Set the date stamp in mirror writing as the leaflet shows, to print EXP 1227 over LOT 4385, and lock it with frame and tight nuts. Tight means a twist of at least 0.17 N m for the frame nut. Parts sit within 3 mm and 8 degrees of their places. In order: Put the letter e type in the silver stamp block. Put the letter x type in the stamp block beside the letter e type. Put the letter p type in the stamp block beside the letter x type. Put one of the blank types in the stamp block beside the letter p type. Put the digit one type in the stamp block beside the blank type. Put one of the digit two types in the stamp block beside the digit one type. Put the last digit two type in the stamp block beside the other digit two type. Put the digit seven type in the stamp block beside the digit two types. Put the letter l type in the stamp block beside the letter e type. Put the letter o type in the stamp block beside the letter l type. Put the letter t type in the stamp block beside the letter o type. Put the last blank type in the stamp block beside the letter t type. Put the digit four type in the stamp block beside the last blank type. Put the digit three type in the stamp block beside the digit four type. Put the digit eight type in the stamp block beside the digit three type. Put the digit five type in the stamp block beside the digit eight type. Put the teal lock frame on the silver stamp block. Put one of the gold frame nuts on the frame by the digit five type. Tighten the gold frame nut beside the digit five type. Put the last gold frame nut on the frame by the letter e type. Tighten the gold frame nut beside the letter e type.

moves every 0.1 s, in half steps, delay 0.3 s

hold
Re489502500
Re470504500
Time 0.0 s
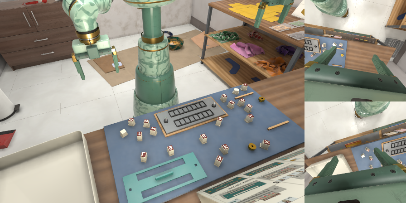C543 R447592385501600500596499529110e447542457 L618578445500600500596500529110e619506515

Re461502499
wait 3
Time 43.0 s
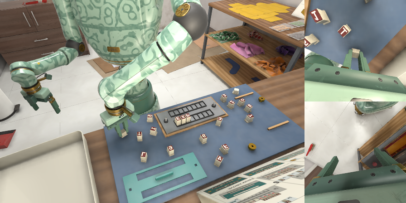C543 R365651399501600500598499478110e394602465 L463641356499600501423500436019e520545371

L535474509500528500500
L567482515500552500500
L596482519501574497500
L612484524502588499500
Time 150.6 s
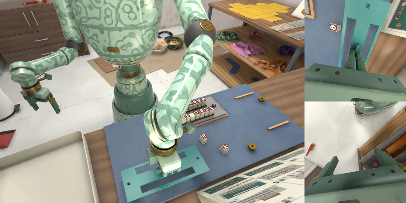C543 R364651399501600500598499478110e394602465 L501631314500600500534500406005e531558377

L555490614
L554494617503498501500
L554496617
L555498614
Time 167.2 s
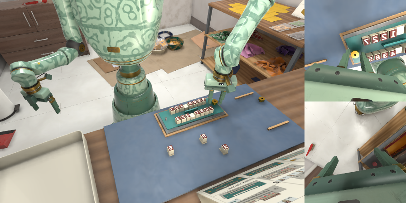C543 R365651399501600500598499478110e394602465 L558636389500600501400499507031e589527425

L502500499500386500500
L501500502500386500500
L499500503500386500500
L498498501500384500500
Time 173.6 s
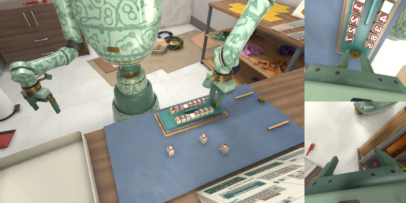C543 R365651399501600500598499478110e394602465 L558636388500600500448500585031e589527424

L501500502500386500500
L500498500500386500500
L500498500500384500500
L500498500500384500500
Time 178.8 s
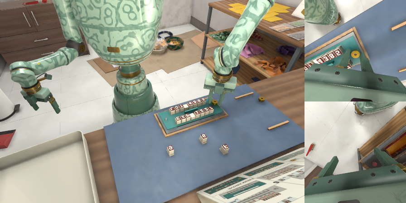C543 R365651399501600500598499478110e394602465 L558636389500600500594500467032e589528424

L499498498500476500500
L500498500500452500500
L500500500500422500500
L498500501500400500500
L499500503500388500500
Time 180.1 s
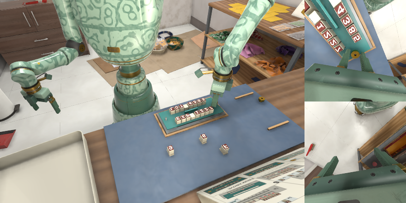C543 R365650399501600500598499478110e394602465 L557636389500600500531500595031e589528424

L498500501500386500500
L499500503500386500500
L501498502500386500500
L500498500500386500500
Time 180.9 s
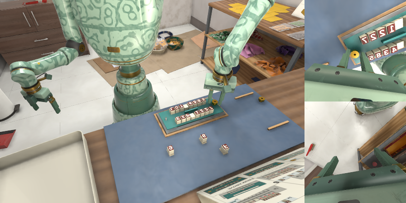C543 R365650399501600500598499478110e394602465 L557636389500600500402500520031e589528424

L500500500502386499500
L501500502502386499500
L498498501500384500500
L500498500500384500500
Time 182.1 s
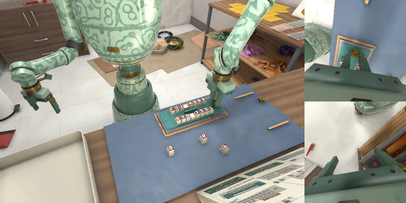C543 R365651399501600500598499478110e394602465 L557636388500600500542500409022e589528424

L500498500500550500500
L500498500500580500500
L500500500500602500500
L500500500500612500500
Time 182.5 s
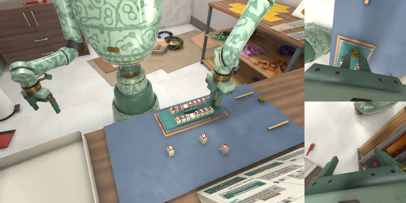C543 R365651399501600500598499478110e394602465 L557636388500600500537500407022e589528424

L500500500500612500500
L500500500500614500500
L499500498500616500500
L499500498498614501500
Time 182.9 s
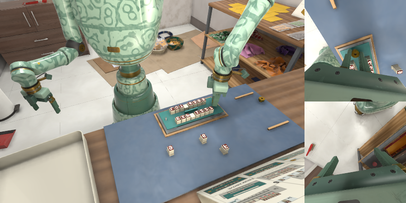C543 R365650399501600500598499478110e394602465 L557636389500600500469500405022e589528424

L499500498498614501500
L499500496498616501500
L497500497498614501500
L497500497498614501500
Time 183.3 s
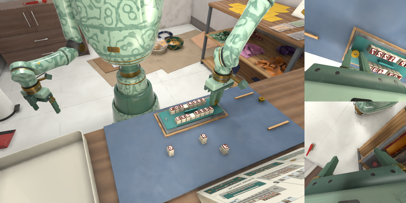C543 R365650399501600500598499478110e394602465 L558636389500600501409500459022e589528424

L497498497498614501500
L497498497501614502500
L495500498501616502500
L495500498499614503500
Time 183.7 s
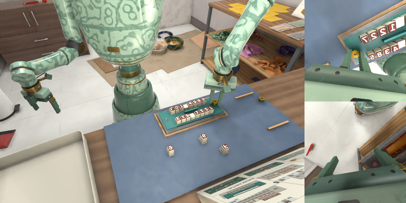C543 R365650399501600500598499478110e394602465 L558636389500600501409500542022e589528424

L496500499499616503500
L494500500499616503500
L494500500501614502500
L494500500501614502500
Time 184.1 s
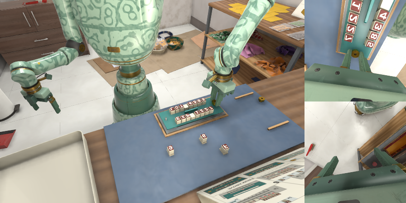C543 R365650399501600500598499478110e394602465 L558636389501600501471500596022e589528424

L494500502501614502500
L494500502501614502500
L494500502501616502500
L496500501501616502500
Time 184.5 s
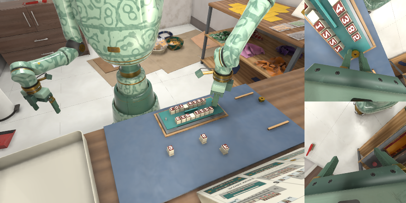C543 R365650399501600500598499478110e394602465 L558636388501600500552499585022e589528424

L497500503501610502500
L497500503500592500500
L497500503500566500500
L499500503500536500500
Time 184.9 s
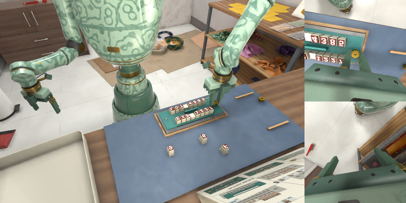C543 R365650399501600500598499478110e394602465 L558636388500600500598500517022e589528424

hold
hold
hold
L499498503500500500510
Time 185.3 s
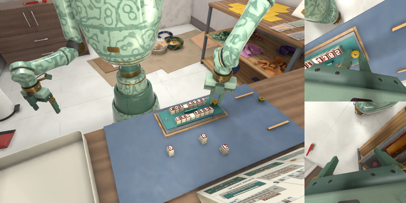C543 R365650399501600500598499478110e394602465 L558636388500600500595500468022e589528424

L499498503500500500509
hold
hold
L500500500500488500500
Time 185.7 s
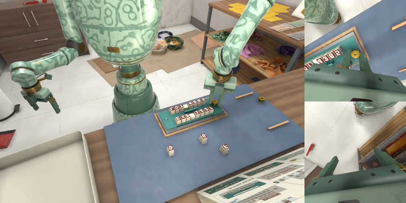C543 R365651399501600500598499478110e394602465 L557636388500600500594500466032e589528424

L500500500500466500500
L500500500500436500500
L500500500500408500500
L498500501500390500500
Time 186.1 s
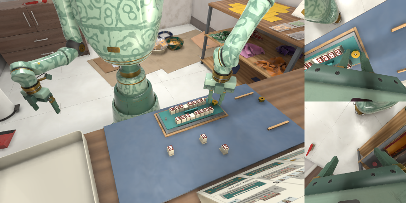C543 R365651399501600500598499478110e394602465 L557636388500600500596500473031e589528424

L499500503501386502500
L501498502501386502500
L502498499500386500500
L500500500500386500500
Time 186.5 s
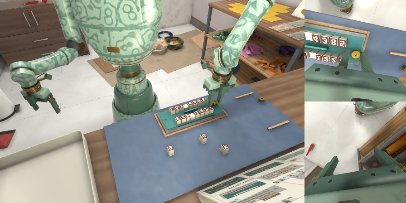C543 R365651399501600500598499478110e394602465 L557637388500600500591500540031e589528424

L498500501500384500500
L500498500500386500500
L500498500500386500500
L500500500500386500500
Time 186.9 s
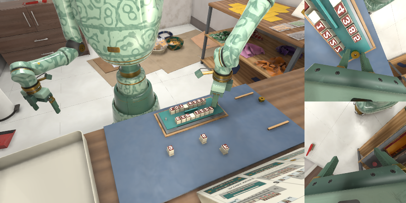C543 R365651399501600500598499478110e394602465 L557637388500600500531500595031e589528424

L498500501500386500500
L501500502500386500500
L501500502500386500500
L500498500500384500500
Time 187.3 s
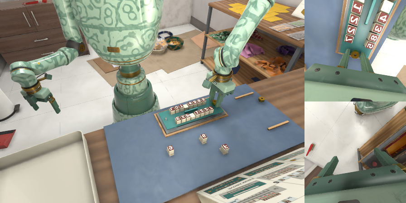C543 R365651399501600500598499478110e394602465 L557636388500600500449500586031e589528424

L500498500500384500500
L500498500500386500500
L500500500502386499500
L500500500502386499500
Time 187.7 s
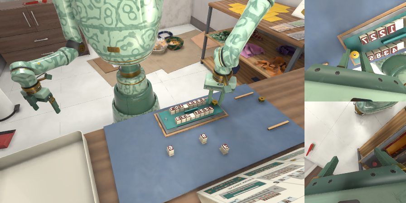C543 R365650399501600500598499478110e394602465 L557636388499600500402499519031e589528424

L498500501500386500500
L498500501500386500500
L501498502500384500500
L501498502500386500500
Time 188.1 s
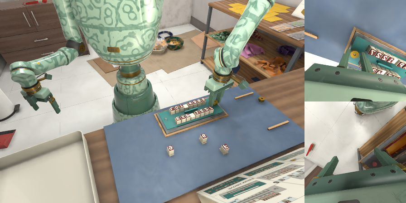C543 R365651399501600500598499478110e394602465 L557636388500600500420500440031e589528424

L500500500500386500500
L500500500502398499500
L500500500502420499500
L500498500500448500485
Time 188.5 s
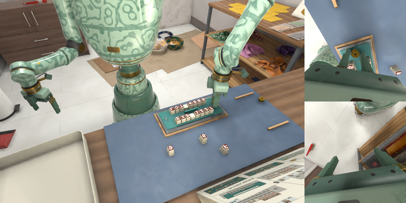C543 R365650399501600500598499478110e394602465 L557636389499600500493500400031e589528424

hold
hold
L500500500500500500500
L500500500500512500500
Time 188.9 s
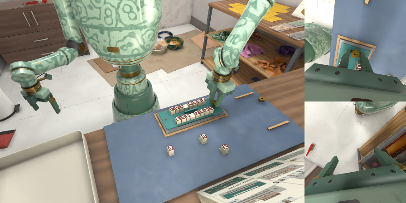C543 R365651399501600500598499478110e394602465 L557636388500600500543500410022e589528424

L500500500500534500494
L500500500500562500500
L500500500500590500500
L500500500500606500500
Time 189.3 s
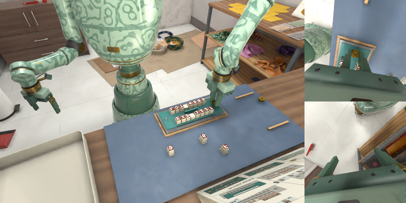C543 R365650399501600500598499478110e394602465 L557636388500600500537500407022e589528424

L500500500500612500500
L500500500500612500500
L499500498498612501500
L499500498498612501500
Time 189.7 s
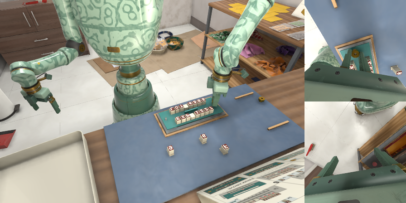C543 R365650399501600500598499478110e394602465 L557636389500600501471500404022e589528424

L499500498498612501500
L499500498498612501500
L499500496498612501500
L497500497500612500500
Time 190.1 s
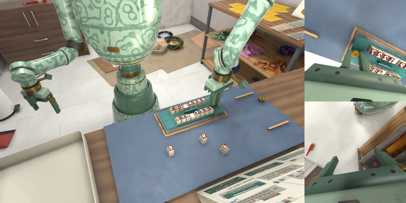C543 R365650399501600500598499478110e394602465 L558636389500600501410500456022e589528424

L497500497500612500500
L497500497499614503500
L497500497499612503500
L495500498501612502500
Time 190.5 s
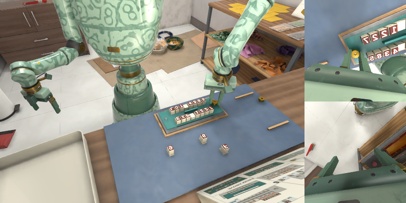C543 R365650399501600500598499478110e394602465 L558637389501600501407500536022e589528424

L495500498501612502500
L496500499499598503500
L496500499499578503500
L494500500501562502500
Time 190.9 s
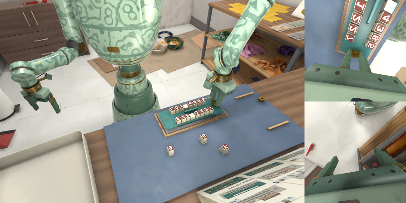C543 R365650399501600500598499478110e394602465 L558637389501600501463500593022e589528424

L494500500501558502500
L494500500501554502500
L494500500501546502500
L496500501500532500500
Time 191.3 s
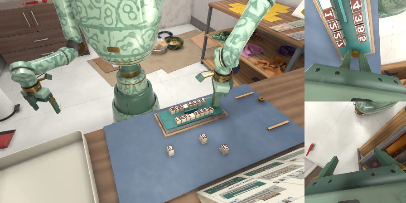C543 R365650399501600500598499478110e394602465 L558637388500600500518500598022e589528424

L496500501498516501500
hold
L496500501501502502500
hold
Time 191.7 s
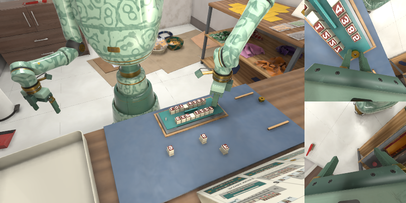C543 R365650399501600500598499478110e394602465 L558637388501600500545499590023e589528424

hold
hold
L498500501500512500500
L498500501500524500500
L498500501501528502500
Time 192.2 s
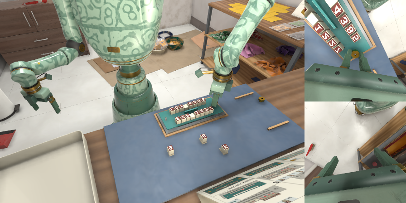C543 R365650399501600500598499478110e394602465 L558637388500600500546500589023e589528424

L498500501501526502500
L499500498500516500500
hold
hold
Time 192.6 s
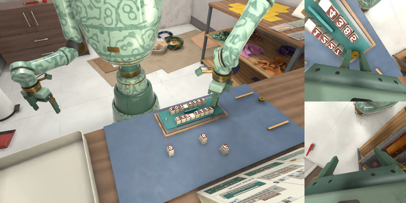C543 R365650399501600500598499478110e394602465 L557637389500600501557500582024e589528424

L499500498498514501500
L499500498498526501500
L499500498500528500500
L499500498500524500500
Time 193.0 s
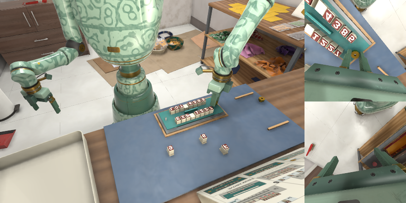C543 R365650399501600500598499478110e394602465 L557637389500600501562499578024e589528424

L499500498498514501500
hold
hold
L498500501500524500500
